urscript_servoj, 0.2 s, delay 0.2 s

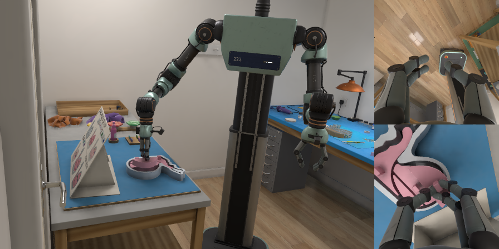R joints -16 37 98 40 -74 -8, 364 -402 107, 11 9 -99, 97 19 12, 0, tips 0 -8 144, 12 11 147, -12 -2 142. L joints 8 10 107 11 -115 93, 444 280 235, 0 0 -100, 0 -100 0, 30, tips 0 24 146, 12 -23 147, -12 -23 147. Torso joints 923. Base. Camera 1660 158 691, -92 -27 -29, -30 95 8
servoj([-0.2742, 0.6399, 1.7035, 0.7059, -1.2872, -0.1364]) # right
rq_move(255) # right
set_thumb([0.000, -0.008, 0.144]) # right
set_index([0.012, 0.011, 0.147]) # right
set_middle([-0.012, -0.002, 0.142]) # right
servoj([0.1402, 0.1707, 1.8711, 0.1872, -2.0071, 1.6263]) # left
rq_move(194) # left
set_thumb([0.000, 0.024, 0.146]) # left
set_index([0.012, -0.023, 0.147]) # left
set_middle([-0.012, -0.023, 0.147]) # left
set_torso([0.923])
set_base([0.000, 0.000, 0.0000])

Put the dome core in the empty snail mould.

servoj([-0.2608, 0.6227, 1.6429, 0.7395, -1.2575, -0.1532]) # right
set_thumb([0.000, 0.012, 0.133]) # right
set_index([0.012, -0.016, 0.132]) # right
set_middle([-0.012, -0.011, 0.137]) # right
rq_move(195) # left
set_thumb([0.000, 0.025, 0.146]) # left
set_base([0.000, 0.000, 0.0002])
